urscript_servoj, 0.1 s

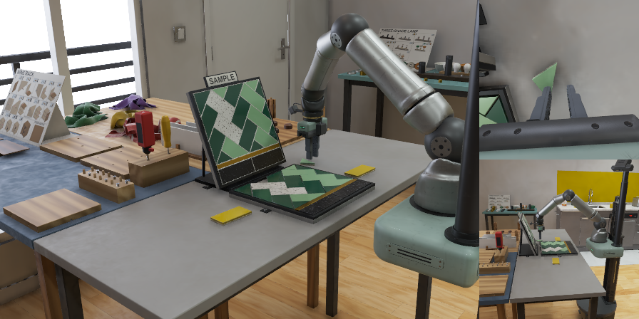R joints 0 45 -30 92 27 51 -39, 570 -200 32, 0 0 -100, -2 -100 0, 24. Torso joints 523. Base. Camera -406 1235 581, 64 -70 -31, -74 -67 -3
servoj([-0.0004, 0.7875, -0.5263, 1.6048, 0.4798, 0.8849, -0.6879])
rq_move(200)
set_torso([0.523])
set_base([0.000, 0.000, 0.0000])

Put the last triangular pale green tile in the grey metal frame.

servoj([-0.0200, 0.7732, -0.5414, 1.6027, 0.4772, 0.8955, -0.6431])
rq_move(148)
